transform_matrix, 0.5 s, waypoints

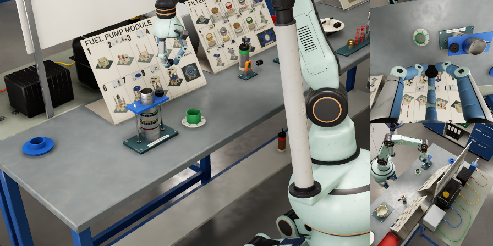R 394 228 227, 0 -1 -100, 61 79 -1, 21, tips 0 -17 146, 16 9 146, -17 10 146. Base. Camera -765 1224 910, 64 -57 -51, -69 -72 -5
matrix: -0.790 0.613 0.004 0.394 0.613 0.790 -0.009 0.228 -0.009 -0.005 -1.000 0.227; gripper: 0.021; thumb: 0.000 -0.017 0.146; index: 0.016 0.009 0.146; middle: -0.017 0.010 0.146
base: 0.000 0.000 0.000

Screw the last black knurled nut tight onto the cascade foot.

matrix: -0.747 0.665 0.006 0.375 0.665 0.747 0.002 0.384 -0.003 0.006 -1.000 0.213; gripper: 0.006; thumb: 0.000 -0.005 0.140; index: 0.000 0.001 0.138; middle: -0.001 0.001 0.137
